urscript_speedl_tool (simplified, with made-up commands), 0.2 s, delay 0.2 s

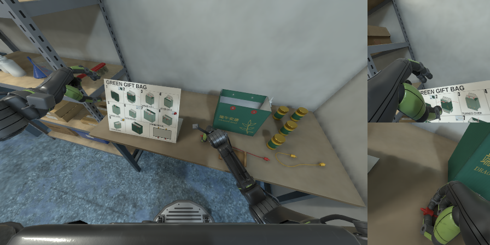R 116 614 399, -28 95 12, 42 1 91, 2, tips 17 34 106, 18 57 108, 6 45 63, -10 43 56, -22 42 51. L -293 239 351, 33 70 64, 17 62 -77, 58, tips 15 -10 124, 24 -83 126, 6 -83 125, -10 -41 66, -22 -39 59. Base. Head 0 50. Camera 1392, 0 77 64, 100 0 0

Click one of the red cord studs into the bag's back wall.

right: speedl(in_tool([0.000, 0.000, 0.000, 0.00, 0.00, 0.00]), a=5)
right: rq_move(254)
right: set_thumb([0.000, 0.000, 0.000])
right: set_index([0.000, 0.000, 0.000])
right: set_middle([0.000, 0.000, 0.000])
right: set_ring([0.000, 0.000, 0.000])
right: set_little([0.000, 0.000, 0.000])
left: speedl(in_tool([0.000, 0.000, 0.000, 0.00, 0.00, 0.00]), a=5)
left: rq_move(101)
left: set_thumb([0.000, 0.000, 0.000])
left: set_index([0.000, 0.000, 0.000])
left: set_middle([0.000, 0.000, 0.000])
left: set_ring([0.000, 0.000, 0.000])
left: set_little([0.000, 0.000, 0.000])
set_base([0.000, 0.000, 0.00])
set_head([0.00, 0.00])
